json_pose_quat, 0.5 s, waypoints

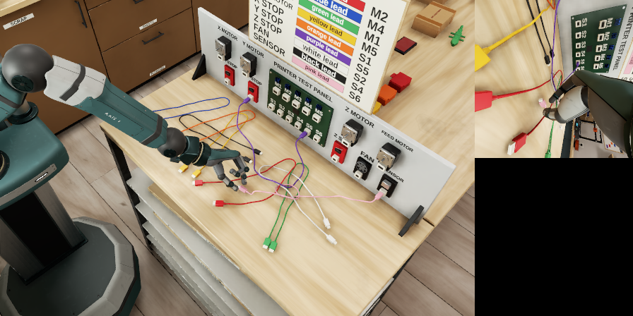R 527 499 33, 64 1 -77, 4 100 4, 6, tips 15 31 124, 15 61 126, 7 43 74. Base. Camera 1023 33 1009, -45 42 -78, 69 73 -1
{"arm": {"position": [0.527, 0.499, 0.033], "rotation": [0.342, 0.028, 0.939, 0.014], "gripper": 0.006, "thumb": [0.015, 0.031, 0.124], "index": [0.015, 0.061, 0.126], "middle": [0.007, 0.043, 0.074]}, "base": [0.000, 0.000, 0.000]}

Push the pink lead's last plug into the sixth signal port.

{"arm": {"position": [0.535, 0.498, 0.033], "rotation": [0.328, 0.058, 0.943, 0.024], "gripper": 0.001, "thumb": [0.015, 0.040, 0.123], "index": [0.017, 0.052, 0.124], "middle": [0.006, 0.043, 0.074]}}
